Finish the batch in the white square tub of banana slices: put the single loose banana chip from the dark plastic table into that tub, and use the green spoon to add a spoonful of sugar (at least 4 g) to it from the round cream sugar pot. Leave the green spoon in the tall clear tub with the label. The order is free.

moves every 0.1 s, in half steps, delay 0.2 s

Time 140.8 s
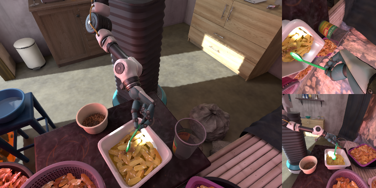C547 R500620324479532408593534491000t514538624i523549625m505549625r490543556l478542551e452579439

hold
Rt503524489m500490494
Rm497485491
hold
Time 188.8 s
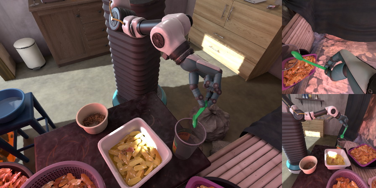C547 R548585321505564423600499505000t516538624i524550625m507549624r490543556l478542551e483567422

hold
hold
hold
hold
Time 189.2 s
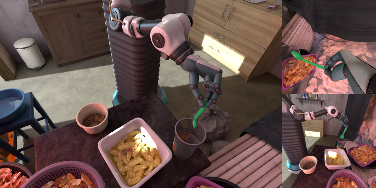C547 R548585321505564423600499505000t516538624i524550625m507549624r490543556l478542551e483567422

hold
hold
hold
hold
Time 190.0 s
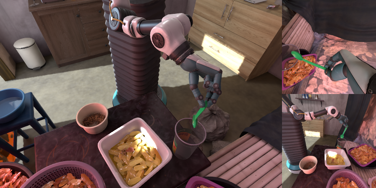C547 R548585321505564423600499505000t516538624i524550625m507549624r490543556l478542551e483567422

hold
hold
hold
hold
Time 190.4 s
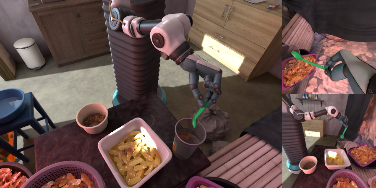C547 R548585321505564423600499505000t516538624i524550625m507549624r490543556l478542551e483567422

hold
hold
hold
hold
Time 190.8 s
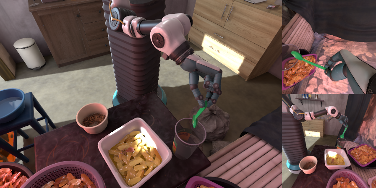C547 R548585321505564423600499505000t516538624i524550625m507549624r490543556l478542551e483567422

hold
hold
hold
hold
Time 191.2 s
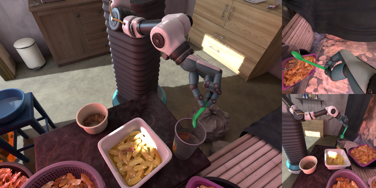C547 R548585321505564423600499505000t516538624i524550625m507549624r490543556l478542551e483567422

hold
hold
hold
hold
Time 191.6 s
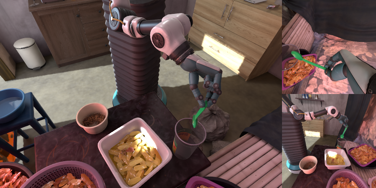C547 R548585321505564423600499505000t516538624i524550625m507549624r490543556l478542551e483567422

hold
hold
hold
Rt498524489m498489493
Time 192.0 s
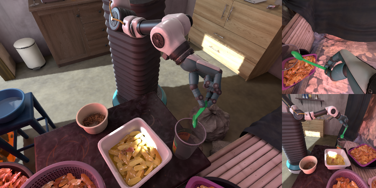C547 R548585321505564423600499505000t516538624i524550625m507549624r490543556l478542551e483567422

hold
Rm499490495
Rm502495498
Rm502494497
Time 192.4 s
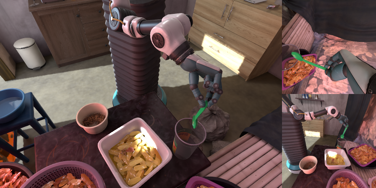C547 R548585321505564423600499505000t514538624i523550625m503549624r490543556l478542551e483567422

Rt499523490m499488493
hold
hold
R500514502m504493497
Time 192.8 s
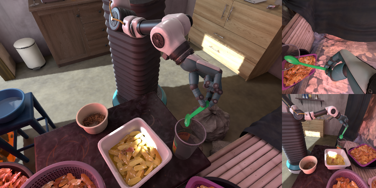C547 R548585321505564423600499505000t513539623i523550625m503551625r490543556l478542551e483567422

R500532500
R502554498500498500500m503492496
R502562498t502522491m500485492
R502570500i497489496m499483490
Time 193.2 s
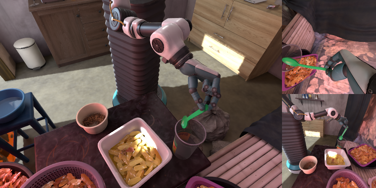C547 R548589320505564423600499505000t512540623i523549625m506553627r490543556l478542551e483568423

R500572500498500502500
R500574502m500486492
R500574504t503524490
R498572504
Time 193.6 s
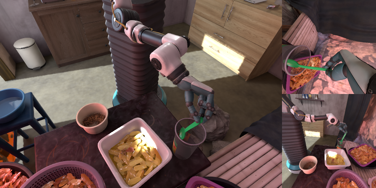C547 R548605319505564423600500506000t512539624i524549625m505551626r490543556l478542551e486569424

R498570504t503524490m499485491
R500556504
R500544506
R500530504
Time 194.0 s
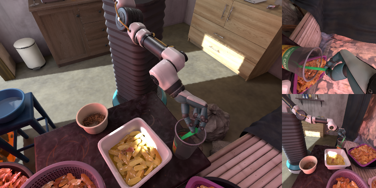C547 R548620319505564423600500506000t512539624i524549625m506551626r490543556l478542551e490568425

R498528504
R498524502t504524490
R498522504
R498510504e522452473
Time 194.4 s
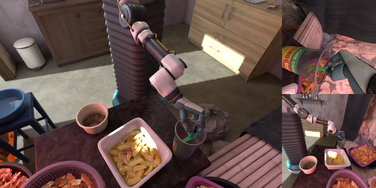C547 R548628319505563423600500506000t512539624i524549625m505551626r490543556l478542551e494564422

hold
R498494506
hold
hold
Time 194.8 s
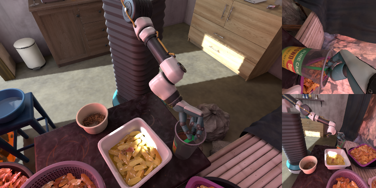C547 R548631319505563423600500506000t513539624i524549625m505551626r490543556l478542551e498556418

Rt505524490
hold
hold
hold
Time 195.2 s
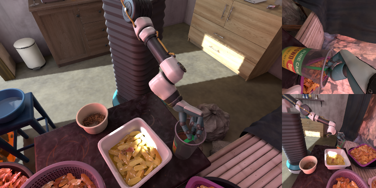C547 R548631319505563423600500506000t513539624i524549625m505551626r490543556l478542551e498556418

hold
hold
hold
Rt505524490i496488494
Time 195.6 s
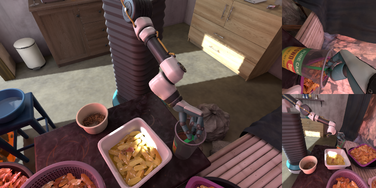C547 R548631319505564423600500506000t513539624i524549625m505551626r490543556l478542551e498556418

hold
hold
hold
hold
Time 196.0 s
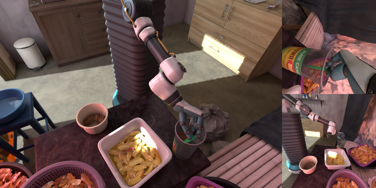C547 R548631319505564423600500506000t513539624i522549625m505551626r490543556l478542551e498556418

hold
hold
hold
hold
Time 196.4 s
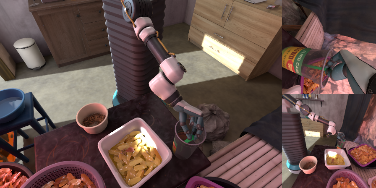C547 R548631319505564423600500506000t513539624i522549625m505551626r490543556l478542551e498556418

Rt506523491i497487494m500485491
hold
Rt506523490i499485493
Rt505524490i501482492m500488493
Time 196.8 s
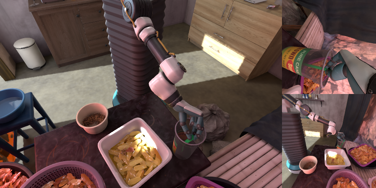C547 R548631319505564423600500506000t513538624i518550625m505549625r490543556l478542551e498556418

hold
Rt503525489i500484492
Ri497489494m500488492
Rt501526489i497490495
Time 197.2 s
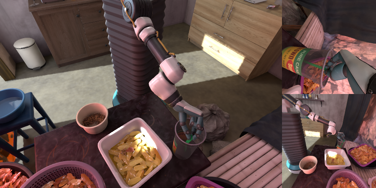C547 R548631319505564423600500506000t516537624i523548625m505548625r490543556l478542551e498556418

hold
Ri497487494
Ri496489495m500489492
hold
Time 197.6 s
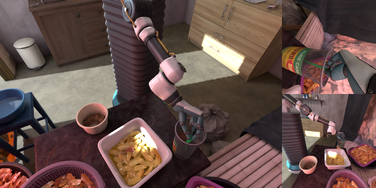C547 R548631319505564423600500506000t516537624i525549625m505548625r490543556l478542551e498556418

hold
hold
hold
hold
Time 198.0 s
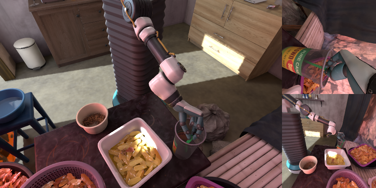C547 R548631319505564423600500506000t516538624i523550625m506549624r490543556l478542551e498556418

Rt500525489i497487494m499488492
hold
Ri496489495m499487492
Ri495493497
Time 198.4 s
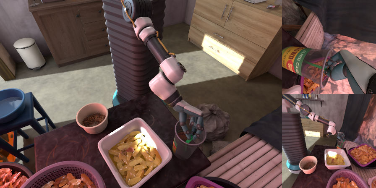C547 R548631319505564423600500506000t516537624i526548625m506549624r490543556l478542551e498556418

hold
Ri495491496
Ri495489495
hold
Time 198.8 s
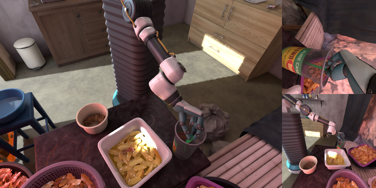C547 R548631319505564423600500506000t515538624i525549625m506550625r490543556l478542551e498556418

Ri496487494m499487493
hold
hold
Rt500515495i501489496m499493496
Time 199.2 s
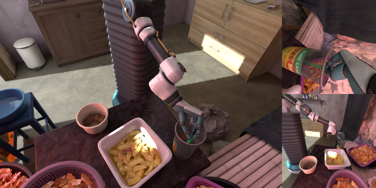C547 R548631319505564423600500506000t515538624i521550625m506549624r490543556l478542551e498556418

Rt500503499i502498499m500500499
Rt500498500i501502500m500503500
Rt499497500i499507501m500504500
Rt499493499i500513501m500510500r500499501l500499501
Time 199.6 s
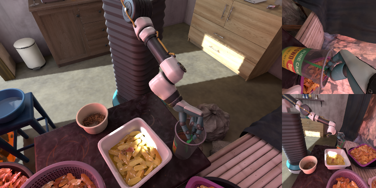C547 R548631319505564423600500506000t515536625i521550625m506550625r490543556l478542551e498556418

Rt500489500i501513500m500515501r500499502
Rt500494500i502509500m500512501r500498506l500499504
Ri502504499r500499504l501497505
Rt500501500i502501500r500499507l501499506
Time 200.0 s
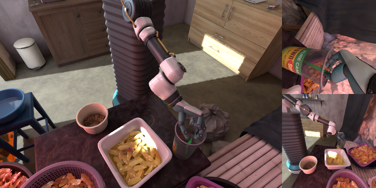C547 R548631319505564423600500506019t515528624i521563626m506562625r490542557l478541552e498556418

hold
Rr500499504l500501503
Rr500500502l500500502
Rr500500501
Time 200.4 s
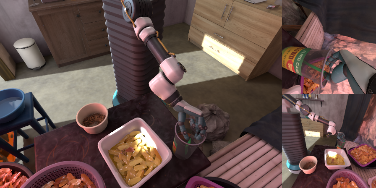C547 R548631319505564423600500506023t515528624i524565626m506566626r490541565l478539558e498556418

hold
R498490506e490514507
R499482510e474548526
R499474514e462562534
